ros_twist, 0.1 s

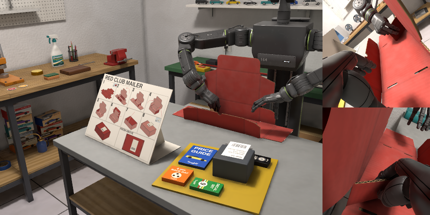R 397 -213 36, -35 4 -93, 18 98 -2, 0, tips 1 48 98, 19 43 104, 7 53 107, -9 36 47, -18 36 42. L 483 67 93, 4 -24 -97, -13 96 -25, 81, tips 13 11 103, 18 -89 104, 3 -89 106, -11 -90 102, -24 -88 86. Base. Camera 1831 448 645, -77 -53 -36, -56 83 -4

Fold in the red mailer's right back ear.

right_twist: {linear: {x: -0.001, y: 0.003, z: 0.001}, angular: {x: 0.00, y: 0.00, z: 0.00}}
right_gripper: {position: 0.000}
right_thumb: {thumb_x: 0.000, thumb_y: 0.000, thumb_z: 0.000}
right_index: {index_x: 0.000, index_y: 0.000, index_z: 0.000}
right_middle: {middle_x: 0.000, middle_y: 0.000, middle_z: 0.000}
right_ring: {ring_x: 0.000, ring_y: 0.000, ring_z: 0.000}
right_little: {little_x: 0.000, little_y: 0.000, little_z: 0.000}
left_twist: {linear: {x: -0.066, y: 0.194, z: -0.015}, angular: {x: -0.55, y: -0.10, z: 0.58}}
left_gripper: {position: 0.081}
left_thumb: {thumb_x: 0.000, thumb_y: 0.000, thumb_z: 0.000}
left_index: {index_x: 0.000, index_y: 0.000, index_z: 0.000}
left_middle: {middle_x: 0.000, middle_y: 0.000, middle_z: 0.000}
left_ring: {ring_x: 0.000, ring_y: 0.000, ring_z: 0.000}
left_little: {little_x: 0.000, little_y: 0.000, little_z: 0.000}
cmd_vel: {linear: {x: 0.000, y: 0.000}, angular: {z: 0.00}}
